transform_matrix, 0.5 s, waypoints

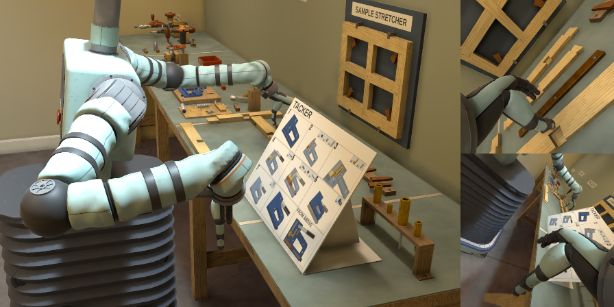R 217 -417 143, 0 -1 -100, 34 94 -1, 81, tips 13 -10 103, 18 89 104, 3 90 105. L 657 369 70, 1 2 -100, -100 1 -1, 54, tips 12 -6 105, 18 -73 105, 3 -73 106. Base. Camera -40 -1339 693, 26 89 -37, 96 -28 0
right matrix: -0.939 0.344 0.000 0.217 0.344 0.939 -0.008 -0.417 -0.003 -0.008 -1.000 0.143; gripper: 0.081; thumb: 0.013 -0.010 0.103; index: 0.018 0.089 0.104; middle: 0.003 0.090 0.105
left matrix: -0.014 -1.000 0.010 0.657 -1.000 0.014 0.017 0.369 -0.017 -0.010 -1.000 0.070; gripper: 0.054; thumb: 0.012 -0.006 0.105; index: 0.018 -0.073 0.105; middle: 0.003 -0.073 0.106
base: 0.000 0.000 0.000

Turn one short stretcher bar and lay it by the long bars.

right matrix: -0.939 0.344 -0.005 0.222 0.344 0.939 -0.004 -0.422 0.003 -0.005 -1.000 0.140
left matrix: -0.014 -1.000 0.005 0.661 -1.000 0.014 0.021 0.365 -0.021 -0.004 -1.000 0.068; gripper: 0.055; thumb: 0.013 -0.006 0.105; index: 0.017 -0.072 0.105
base: 0.096 -0.087 0.002
